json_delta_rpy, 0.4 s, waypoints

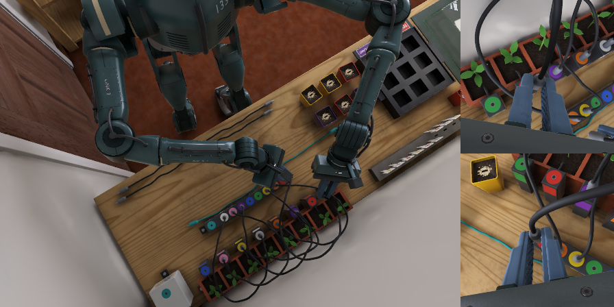R 559 102 158, 40 50 -77, 78 -62 0, 11. L 643 178 198, 58 -31 -76, -46 -89 1, 11. Base. Camera 563 -92 1040, -13 7 -99, 34 94 2

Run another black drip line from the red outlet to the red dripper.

{"right": {"position": {"x": 4.3, "y": 10.8, "z": -67.2}, "rotation": {"roll": 0.1, "pitch": 0.1, "yaw": -4.1}, "grip": 0.00}, "left": {"position": {"x": 12.5, "y": -1.0, "z": -62.1}, "rotation": {"roll": -0.1, "pitch": 0.0, "yaw": 4.5}, "grip": 0.00}}
